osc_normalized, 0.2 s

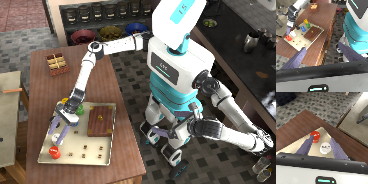R 743 -149 109, 69 9 -72, 13 -99 0, 67. L 340 234 337, 3 -76 -65, -100 -3 0, 128. Base. Camera 819 601 1164, -44 -52 -74, -79 62 3

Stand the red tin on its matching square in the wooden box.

[0.087, 0.161, -0.037, 0.004, -0.002, 0.012, -0.04, 0.000, 0.000, 0.000, 0.000, 0.000, 0.000, -1.00, 0.000, 0.000, 0.000]
